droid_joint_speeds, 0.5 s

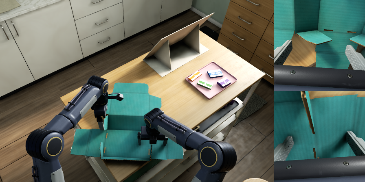R joints 4 38 28 93 -40 66 41, 483 -119 875, 0 0 -100, 0 -100 0, 109. L joints -13 42 7 62 -23 87 -66, 555 116 976, -5 0 -100, -100 -1 5, 110. Torso joints 428. Base. Camera -53 -74 1928, 63 3 -77, 5 -100 0

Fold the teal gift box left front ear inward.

[0.00, 0.00, 0.00, 0.00, 0.00, 0.00, 0.00, 0.00, 0.02, 0.02, 0.01, 0.04, 0.01, -0.02, -0.03, 0.00, 0.000, 0.000, 0.000, 0.000]
